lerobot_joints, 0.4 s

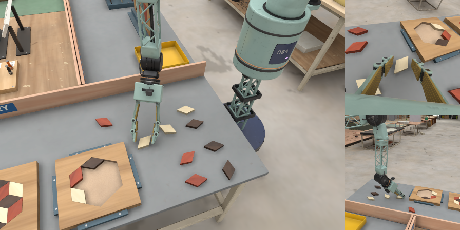R joints 87 72 110 -59 -46 -3, 277 -762 38, 63 -31 -71, -44 -90 0, 70. Torso joints 345. Base. Camera 892 -891 928, -60 25 -76, 34 94 5
{"j1.pos": 87.1, "j2.pos": 72.1, "j3.pos": 110.2, "j4.pos": -59.0, "j5.pos": -45.7, "j6.pos": -2.8, "grip.pos": 40, "t1.pos": 345.2, "forward.pos": 0.0, "left.pos": 0.0, "turn_left.pos": 0.0}

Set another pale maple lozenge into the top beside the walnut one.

{"j1.pos": 87.0, "j2.pos": 72.0, "j3.pos": 110.2, "j4.pos": -58.9, "j5.pos": -45.7, "j6.pos": -2.8, "grip.pos": 17, "t1.pos": 345.3, "forward.pos": -0.1, "left.pos": 0.0, "turn_left.pos": 0.0}
